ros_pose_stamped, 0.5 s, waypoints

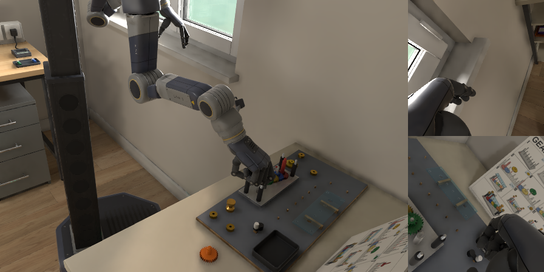R 269 -584 115, 0 0 -100, 65 -76 0, 18, tips 17 23 107, 17 68 108, 6 44 75, -10 40 66, -21 39 60. L 315 178 253, -16 6 -98, -92 34 17, 96, tips 15 12 123, 21 -106 124, 4 -106 125, -13 -107 122, -28 -104 102. Base. Camera -163 -1142 671, 39 76 -53, 91 -41 8
right_pose: {position: {x: 0.2688, y: -0.5844, z: 0.1153}, orientation: {x: -0.938, y: -0.346, z: 0.002, w: 0.000}}
right_gripper: {position: 0.0177}
right_thumb: {thumb_x: 0.0171, thumb_y: 0.0234, thumb_z: 0.1067}
right_index: {index_x: 0.0170, index_y: 0.0684, index_z: 0.1078}
right_middle: {middle_x: 0.0065, middle_y: 0.0438, middle_z: 0.0746}
right_ring: {ring_x: -0.0096, ring_y: 0.0399, ring_z: 0.0660}
right_little: {little_x: -0.0214, little_y: 0.0392, little_z: 0.0597}
left_pose: {position: {x: 0.3147, y: 0.1777, z: 0.2526}, orientation: {x: 0.571, y: -0.816, z: -0.071, w: 0.051}}
left_gripper: {position: 0.0960}
left_thumb: {thumb_x: 0.0150, thumb_y: 0.0121, thumb_z: 0.1231}
left_index: {index_x: 0.0211, index_y: -0.1057, index_z: 0.1242}
left_middle: {middle_x: 0.0040, middle_y: -0.1062, middle_z: 0.1253}
left_ring: {ring_x: -0.0125, ring_y: -0.1069, ring_z: 0.1216}
left_little: {little_x: -0.0281, little_y: -0.1044, little_z: 0.1022}
base: {forward: 0.0000, left: 0.0000, turn_left: 0.000}

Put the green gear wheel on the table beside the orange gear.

right_pose: {position: {x: 0.3612, y: -0.5311, z: 0.1046}, orientation: {x: -0.938, y: -0.346, z: 0.001, w: 0.001}}
right_gripper: {position: 0.0154}
right_thumb: {thumb_x: 0.0177, thumb_y: 0.0253, thumb_z: 0.1064}
right_index: {index_x: 0.0171, index_y: 0.0671, index_z: 0.1078}
right_middle: {middle_x: 0.0065, middle_y: 0.0438, middle_z: 0.0736}
right_ring: {ring_x: -0.0106, ring_y: 0.0399, ring_z: 0.0660}
left_pose: {position: {x: 0.3147, y: 0.1775, z: 0.2526}, orientation: {x: 0.571, y: -0.816, z: -0.071, w: 0.051}}
